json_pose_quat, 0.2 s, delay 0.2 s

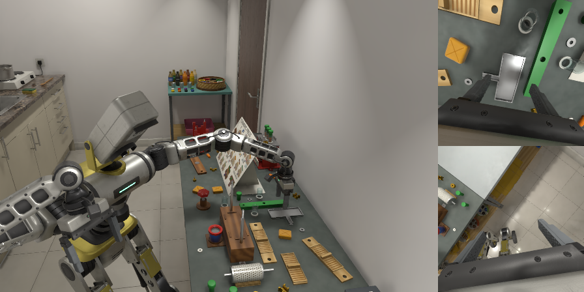R 295 -270 331, 29 0 -96, 0 -100 0, 110. L 496 535 82, 0 0 -100, -64 77 0, 82. Base. Camera 848 -631 911, -46 78 -43, 86 52 2
{"right": {"position": [0.295, -0.270, 0.331], "rotation": [0.000, -0.989, 0.002, -0.148], "gripper": 0.110}, "left": {"position": [0.496, 0.535, 0.082], "rotation": [0.002, 0.340, -0.940, -0.001], "gripper": 0.082}, "base": [0.000, 0.000, 0.000]}

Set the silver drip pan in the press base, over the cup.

{"left": {"position": [0.496, 0.535, 0.071], "rotation": [0.001, 0.343, -0.939, 0.001]}}
